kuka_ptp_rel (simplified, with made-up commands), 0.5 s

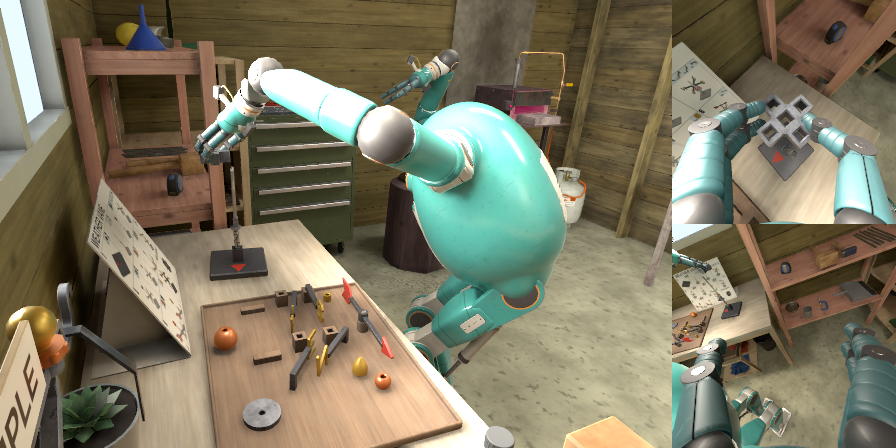R joints 57 74 72 139 -55 112 -38, 286 -294 361, 70 51 -50, 48 -85 -21, 126, tips 0 -75 146, 12 74 147, -12 74 147. L joints -4 112 54 103 -79 61 -73, 570 375 289, 66 -17 -73, -26 -97 -1, 37, tips 0 27 145, 12 -28 146, -12 -27 146. Torso joints 348. Base. Camera 20 1261 525, 26 -89 -37, -96 -29 2

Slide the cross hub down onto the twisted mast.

L: PTP_REL {A1 2.50, A2 -6.75, A3 2.21, A4 8.63, A5 -5.96, A6 4.07, A7 5.08}
L: GRIP(22.6)
